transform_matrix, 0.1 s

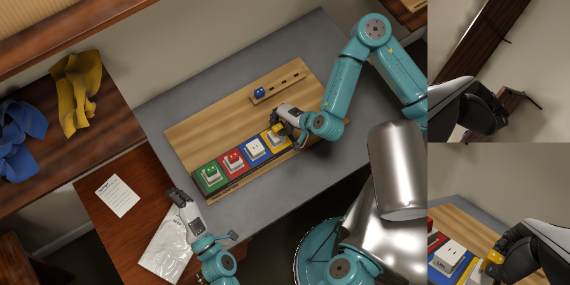R 462 -72 987, 20 17 -96, 90 -43 11, 17, tips 15 30 124, 21 61 125, 4 61 125. L 565 302 1143, 89 -25 -37, -32 23 -92, 0, tips 14 -41 123, 21 -51 125, 4 -50 125. Base. Camera 214 528 2421, 25 -29 -92, -83 -56 -4
right matrix: 0.392 0.898 0.200 0.462 0.888 -0.426 0.173 -0.072 0.240 0.110 -0.964 0.987; gripper: 0.017; thumb: 0.015 0.030 0.124; index: 0.021 0.061 0.125; middle: 0.004 0.061 0.125
left matrix: -0.319 -0.320 0.892 0.565 -0.940 0.229 -0.254 0.302 -0.123 -0.919 -0.374 1.143; gripper: 0.000; thumb: 0.014 -0.041 0.123; index: 0.021 -0.051 0.125; middle: 0.004 -0.050 0.125
base: 0.000 0.000 0.000

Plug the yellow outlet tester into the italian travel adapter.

right matrix: 0.388 0.901 0.194 0.462 0.890 -0.421 0.176 -0.072 0.240 0.104 -0.965 0.984; gripper: 0.002; thumb: 0.017 0.049 0.118; index: 0.021 0.049 0.121; middle: 0.005 0.055 0.123
left matrix: -0.319 -0.320 0.892 0.565 -0.940 0.229 -0.254 0.302 -0.123 -0.919 -0.373 1.143; thumb: 0.015 -0.044 0.123; index: 0.021 -0.049 0.124
